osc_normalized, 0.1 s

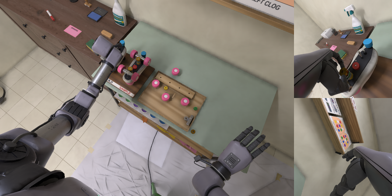R 444 -255 299, 75 -49 -44, 58 16 80, 96, tips 15 -12 123, 26 105 124, 5 106 125, -16 106 122, -40 102 103. L 530 524 161, 0 0 -100, -44 -90 0, 10, tips 15 -28 108, 22 -62 109, 5 -45 62, -12 -43 56, -28 -40 50. Base. Head 33 69. Camera 207 30 869, 30 20 -93, 54 -84 0

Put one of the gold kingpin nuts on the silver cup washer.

[0.000, 0.000, 0.000, 0.000, 0.000, 0.000, -1.00, 0.000, 0.000, 0.000, 0.000, 0.000, 0.000, 0.000, 0.000, 0.000, 0.000, 0.000, 0.000, 0.000, 0.000, 0.000, 0.009, -0.004, 0.001, -0.001, -0.010, -0.308, 1.00, 0.000, 0.000, 0.000, 0.000, 0.000, 0.000, 0.000, 0.000, 0.000, 0.000, 0.000, 0.000, 0.000, 0.000, 0.000, 0.000, 0.000, 0.000, 0.000, 0.000]
